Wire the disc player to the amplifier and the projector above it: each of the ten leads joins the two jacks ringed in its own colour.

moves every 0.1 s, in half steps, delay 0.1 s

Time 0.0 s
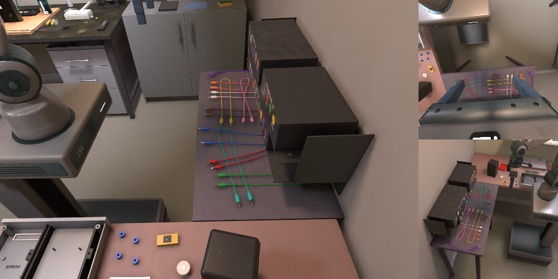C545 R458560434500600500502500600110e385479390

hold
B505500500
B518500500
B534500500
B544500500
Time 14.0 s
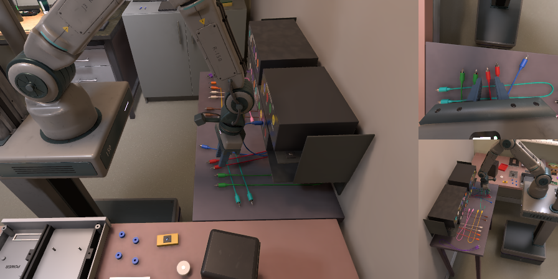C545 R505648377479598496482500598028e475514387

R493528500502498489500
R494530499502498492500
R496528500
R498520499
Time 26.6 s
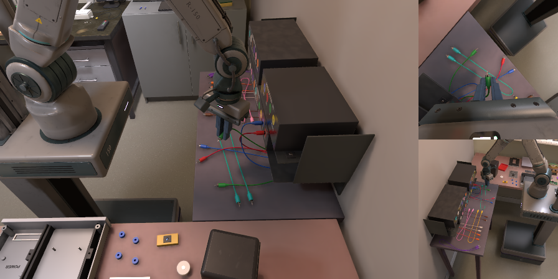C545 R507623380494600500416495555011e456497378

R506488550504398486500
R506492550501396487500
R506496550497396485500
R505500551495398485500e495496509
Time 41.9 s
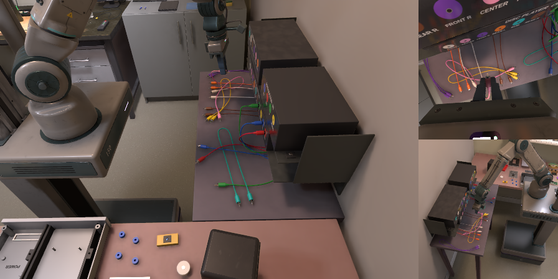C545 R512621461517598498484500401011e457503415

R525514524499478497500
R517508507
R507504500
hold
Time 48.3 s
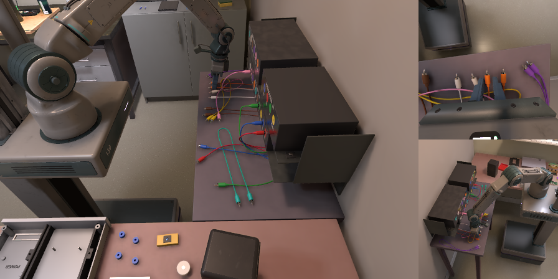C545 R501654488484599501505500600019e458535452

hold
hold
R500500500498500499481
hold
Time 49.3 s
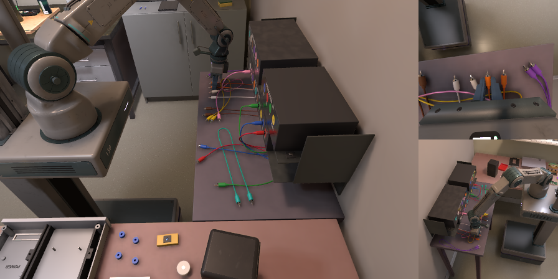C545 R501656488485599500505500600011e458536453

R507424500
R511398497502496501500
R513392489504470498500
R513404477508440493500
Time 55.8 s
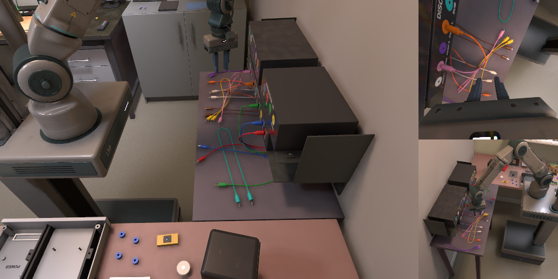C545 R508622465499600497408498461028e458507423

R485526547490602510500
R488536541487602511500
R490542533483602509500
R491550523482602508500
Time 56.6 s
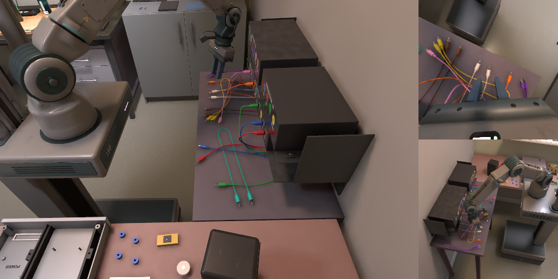C545 R504638480478597493456496590028e461527444

R500544500497516501500
R500522500
hold
hold
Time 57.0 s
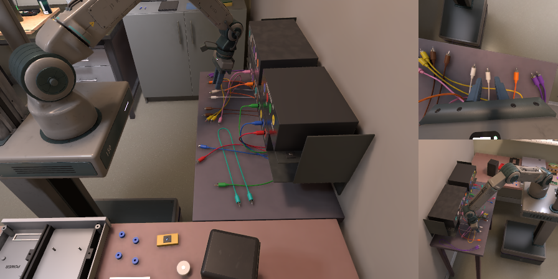C545 R504648480475597493474500597028e463534447

hold
hold
R498508499500500496495e491498508
R497518498501500494500
R492526498502500492500
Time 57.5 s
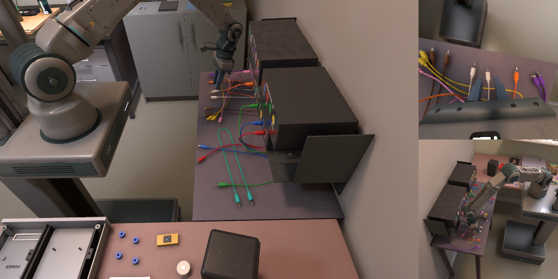C545 R504649480476597493474500596023e463534448

R493530496501500494500
R495524497
R497518498
R498510499
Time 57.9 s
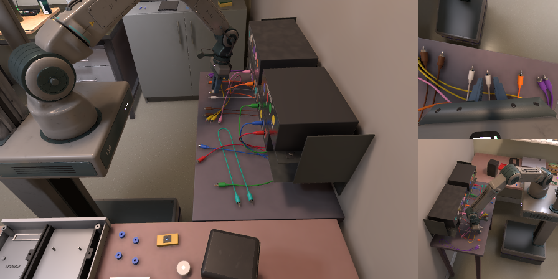C545 R502654480480598494474500596023e462535449

R498506499
hold
R500500500500500500477
hold
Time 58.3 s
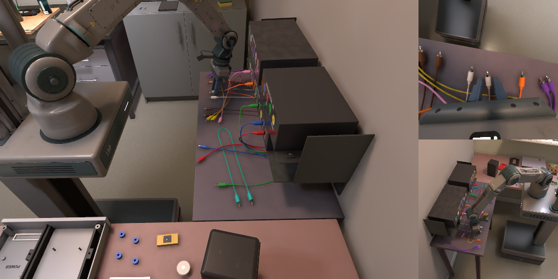C545 R502656480480598494474500596023e462536450

hold
hold
hold
hold
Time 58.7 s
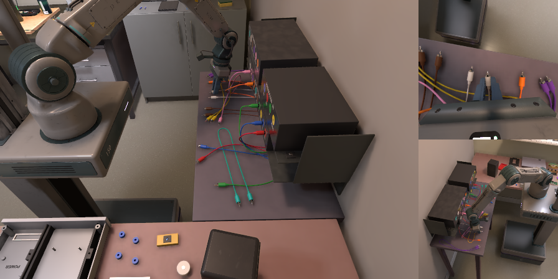C545 R502656480480598494474500596011e462536450

R502482501
R503460499
R505424499
R508402498501494498500
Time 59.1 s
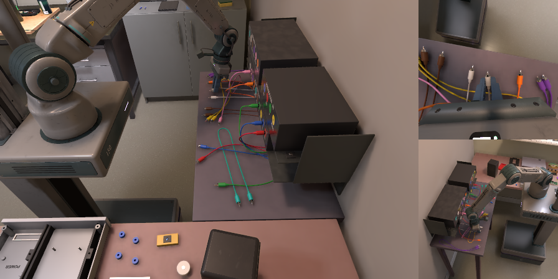C545 R502654480480598494474500596011e461533449

R509406501506466497500
R507430500513432494500
R507454500517410491500
R505468499515402490500
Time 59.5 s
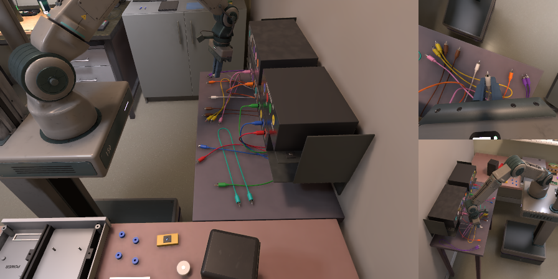C545 R504635480484599495452497588011e458522443

R503474499512398491500
R503474499510398490500e494472474
R505474499509398489500e493472473
R505474499505396487500
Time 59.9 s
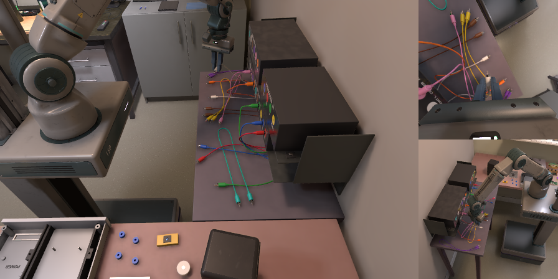C545 R505629480494600496406496534011e457515437

R505476499503396488500
R506476497500396488500
R509476496495398488500
R510478494494398487500
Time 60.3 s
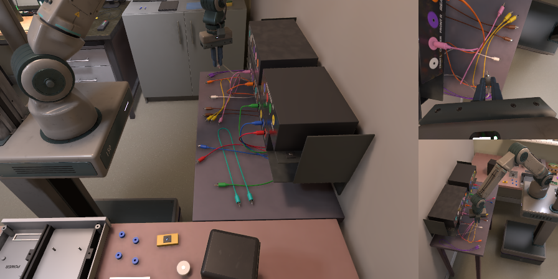C545 R506624479505600498408504461011e456510430

R516486493492398486500
R520494489489398487500
R525502489487404486500
R527506493488416489500
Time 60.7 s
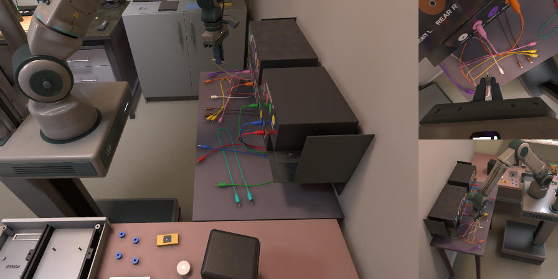C545 R509621477515599499458506409011e457507425

R526512494491444492500
R527514497496472495500
R516512500
hold
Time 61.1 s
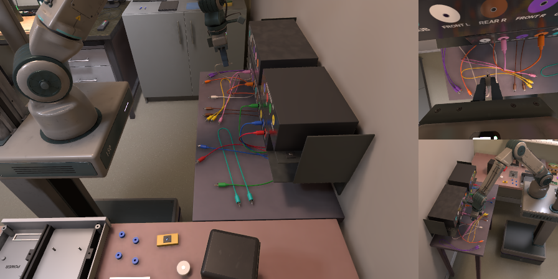C545 R514622476521598500499500400011e461509422

R500500500500500500500
hold
hold
hold
R520504498
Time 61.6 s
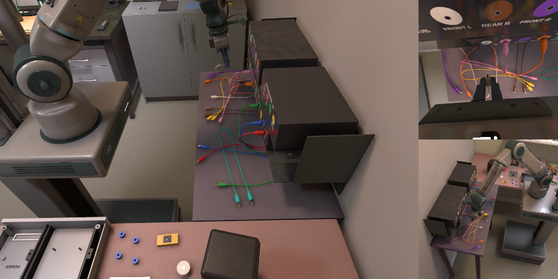C545 R515623476522598501501500400011e461510423

R540510498
R558514496499500502500e528532507
R561510498e528534507
R548504500498500499500e524528502
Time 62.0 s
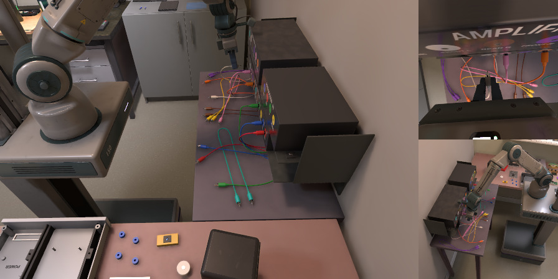C545 R524625476521598500501500400011e465514423

R535502499e519520499
R523500500
R516500500
R513500501
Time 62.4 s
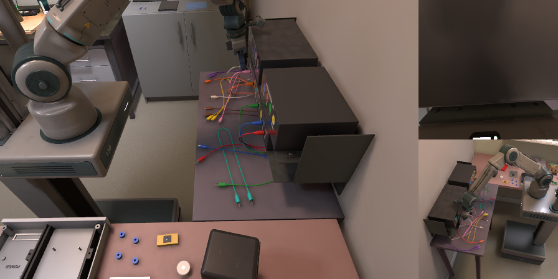C545 R530626476521598499501499400011e469518423

R513500501
R519500499
R521500500
R520500502
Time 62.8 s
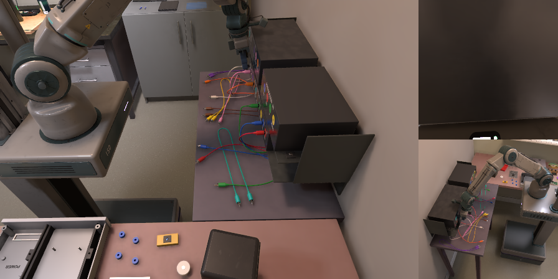C545 R532626476521598499501499400011e471520423

R520500502
hold
R518500501502500497500
hold
hold
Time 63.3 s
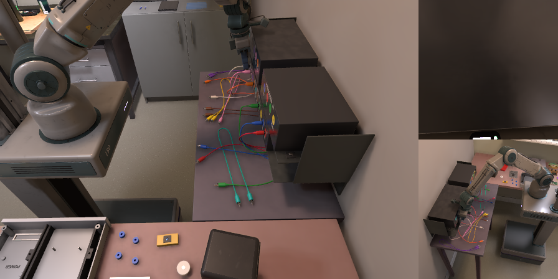C545 R533626476519598499500499400011e471521423

R511500502
R503500499502500497515
R503498499
R502498501
hold
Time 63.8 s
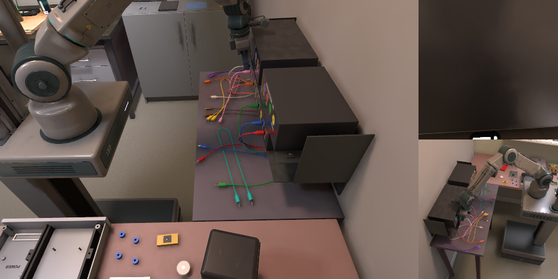C545 R534626475520598499500499400026e471520422

R495500501
R481496501
R461490503
R427484514500506500500
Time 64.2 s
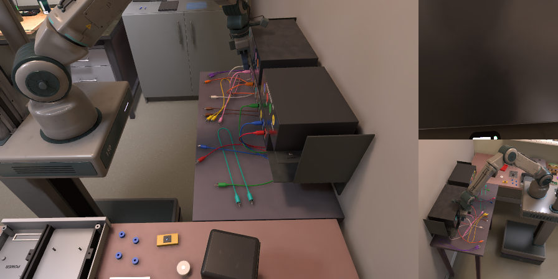C545 R533626476521598500500500400026e470519422

R407482525501518503500
R413484542505548507500
R432490553509578512503
R453496558509596512500
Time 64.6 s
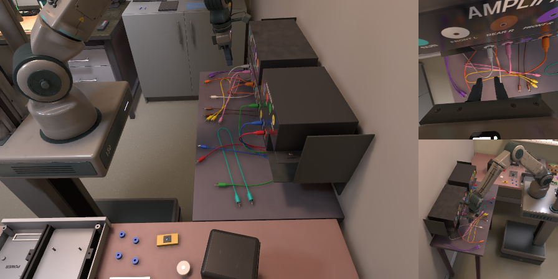C545 R516622481519598498485501401026e462512426

R463498560506600513500
R469500561505602512500
R473504563503602511500
R476510562498602511500
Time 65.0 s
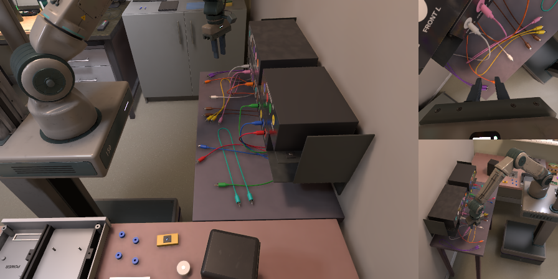C545 R508621492510599495431503428029e458517438

R477518560495602509500
R478532554492602507500
R479542548490602506500
R484554535486602504500
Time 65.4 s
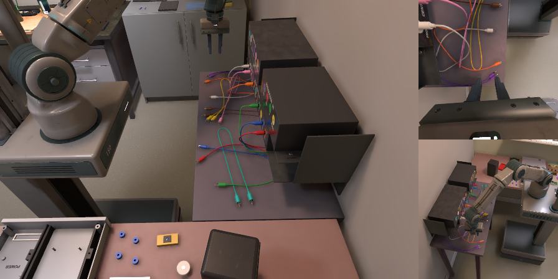C545 R503624505498600490400497493029e456528450

R490564525485598503500
R494576515485584503500
R496582507487566502500
R499570502493538500500
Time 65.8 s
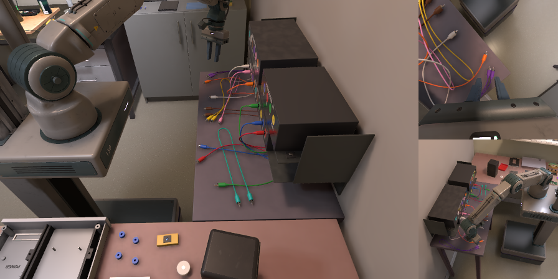C545 R500636512487598486419497559029e457545459

R500546500498516499500
R501520498
hold
R500500500
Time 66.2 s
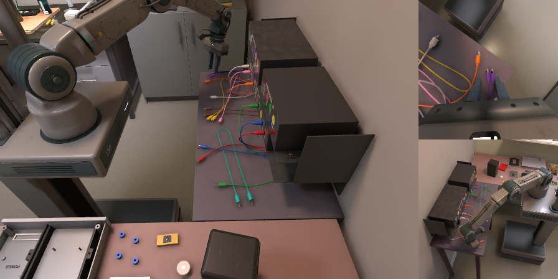C545 R500648512483597485436500577029e458554460

hold
hold
R485508487503500495487
R468518475507500492500
R462524469508500491500e475440499
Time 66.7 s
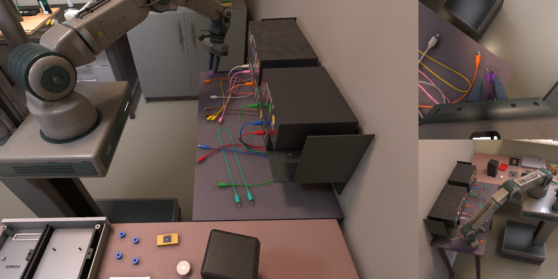C545 R500649512483598486436500577025e458552460

R471528474505500491500
R483526486503500495500
R491518492
R498510496
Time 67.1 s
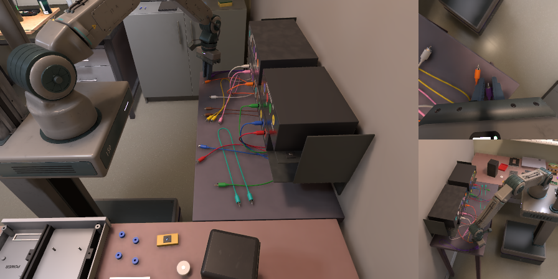C545 R493655507490599490436501577016e454543460

R500506500
R507502504
R511502509
R518502513
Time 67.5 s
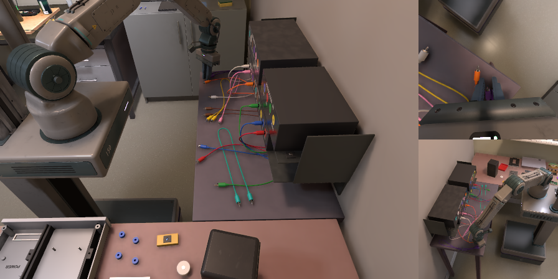C545 R493656507490599490436501577016e454544460

R522502517
R524502518
R521502516
R517502514
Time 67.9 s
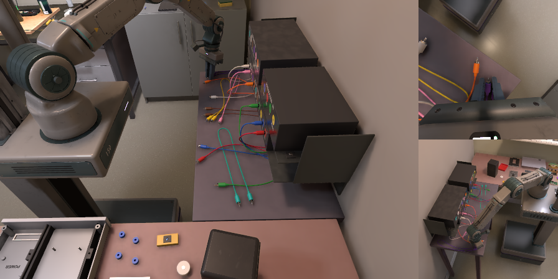C545 R497656510489599490436501577016e456548461

R513502510
R506502506
hold
hold
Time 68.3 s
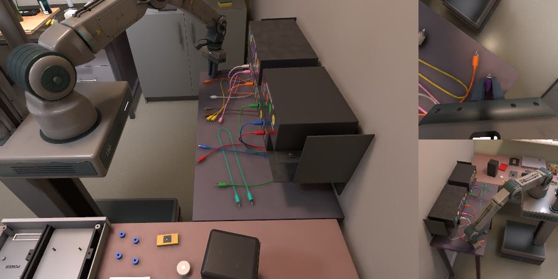C545 R499656512489599490436501577016e457552461

hold
hold
R505502503
R508502507501500498492
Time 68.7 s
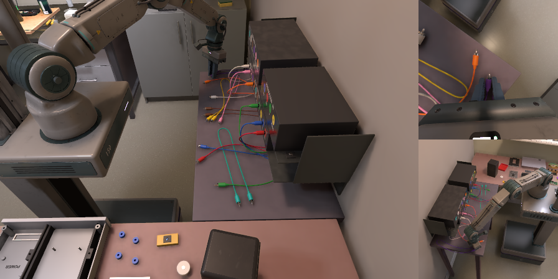C545 R499656512489599490436501577016e457552461

R506502506501500498484
hold
hold
hold
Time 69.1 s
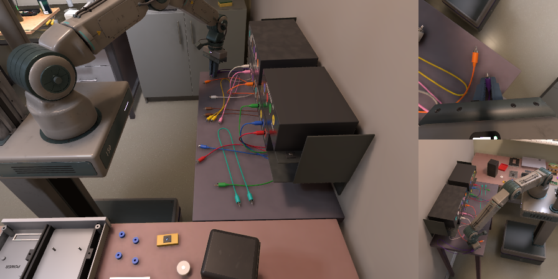C545 R500656513490599491436501577011e457553461

hold
R503482499
R507458500
R512418500
R514390496500494500500
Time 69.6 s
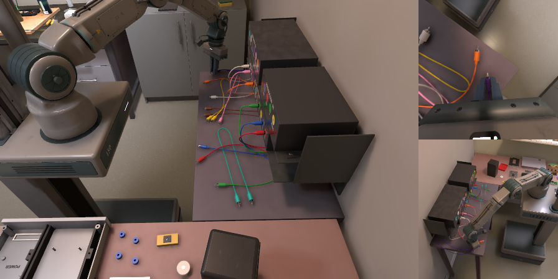C545 R501651513490599491436501577011e457550461

R515378481503472499500
R517388463505444499500
R518412446508418498500
R516440436508400498500
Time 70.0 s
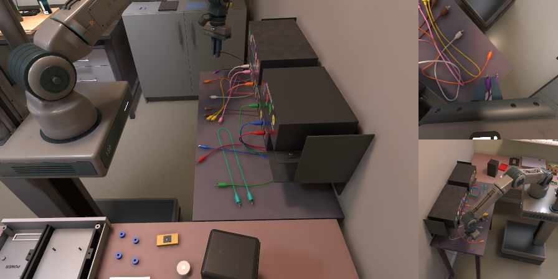C545 R505627508494599492418500557011e455534455

R515464426506392497500
R513478422506390494500
R510490418504390493500
R511496416501392494500
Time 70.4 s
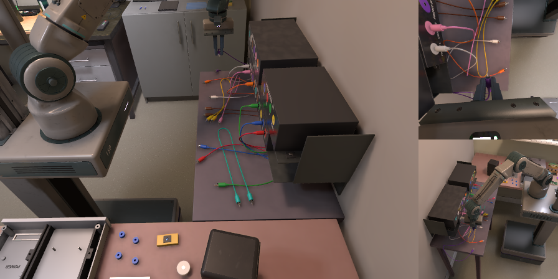C545 R508620493502600495401501485011e457518441

R511498416498392492500
R511498416496392491500e501458434
R511500416493392489500
R514502416490394490500
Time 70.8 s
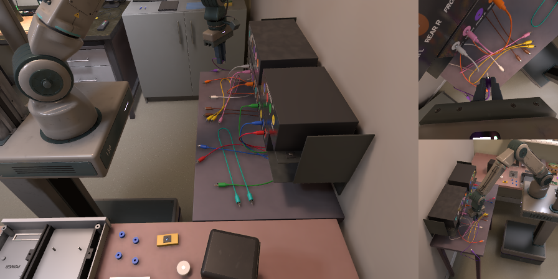C545 R510620475511599498440505420011e458508426

R519506412490408490500
R525508413491426492500
R526514439494456494500
R527518469498482499500
